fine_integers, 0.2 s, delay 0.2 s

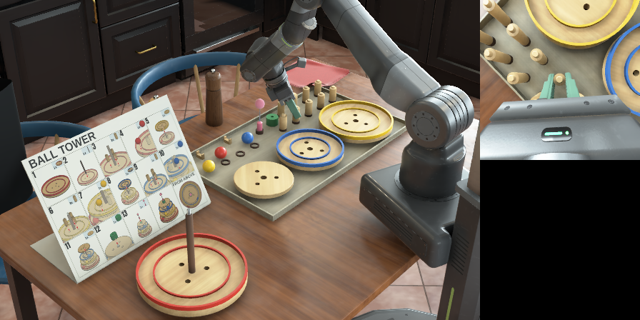R 620 48 43, -15 -43 -89, -95 32 0, 21. Base. Camera -1066 1063 1152, 75 -37 -55, -44 -90 -1
61959,4804,4250,15882,-22216,3855,2054,0,0,0

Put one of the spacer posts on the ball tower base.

61499,5431,9456,19088,-19647,2669,0,2,3,1
